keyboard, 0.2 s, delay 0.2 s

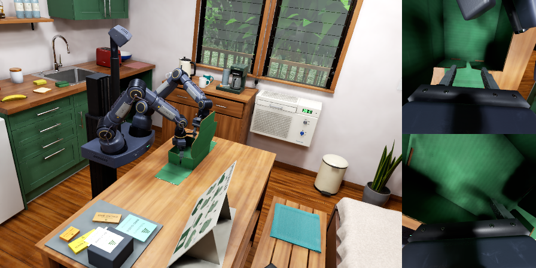R -45 886 1490, 2 100 -2, 27 -2 -96, 100. L 70 811 1600, -8 99 -8, -91 -4 41, 59. Base. Camera 899, 4 44 90, 99 -10 0

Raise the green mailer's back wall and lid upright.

L> f1 l1 x11
